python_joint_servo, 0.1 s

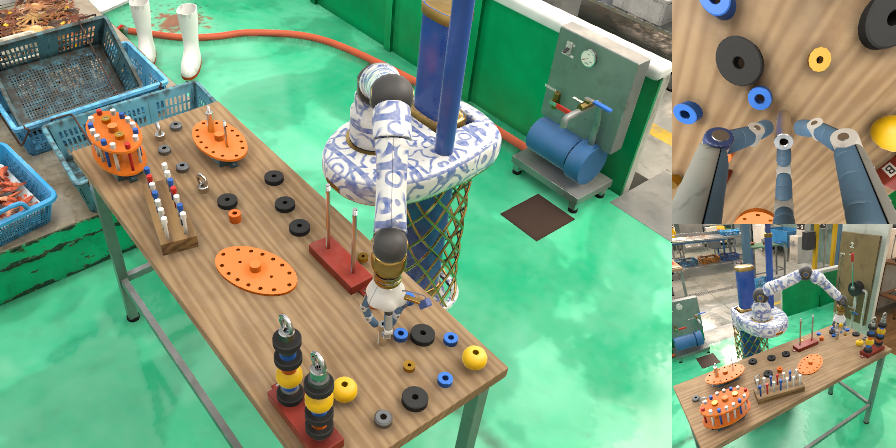R joints -57 57 -3 76 4 47 52, 382 464 66, 0 0 -100, 100 0 0, 28, tips 0 -22 146, 19 11 147, -19 11 147. Torso joints 578. Base. Camera 1091 1262 1326, -43 -61 -67, -82 58 1
arm.servo_j([-0.996, 0.995, -0.057, 1.323, 0.071, 0.823, 0.916])
arm.gripper.move(0.028)
arm.move_thumb(0.000, -0.022, 0.146)
arm.move_index(0.019, 0.011, 0.147)
arm.move_middle(-0.019, 0.011, 0.147)
torso.move(0.578)
base.move(0.000, 0.000, 0.000)

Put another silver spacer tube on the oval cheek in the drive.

arm.gripper.move(0.019)
arm.move_thumb(0.000, -0.019, 0.146)
arm.move_index(0.014, 0.008, 0.147)
arm.move_middle(-0.014, 0.008, 0.147)
